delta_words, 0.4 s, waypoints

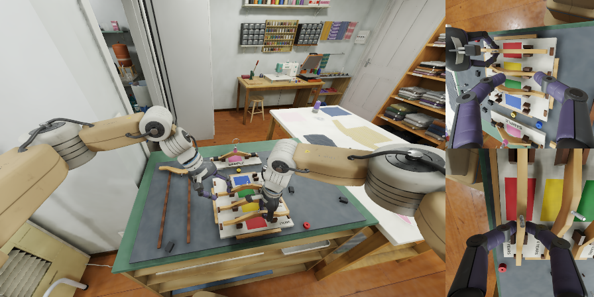R 160 562 298, -1 100 2, -15 -2 99, 5, tips 0 -10 145, 0 11 146. L -7 444 306, 51 85 -10, -85 49 -18, 41, tips 0 29 146, 0 -28 147. Base. Head 11 38. Camera 657, 0 63 78, 100 0 0

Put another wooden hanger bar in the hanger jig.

R down 17 tipaway 0 close 5t500531480i500454465 L right 0 open 1i500500500 B500500500
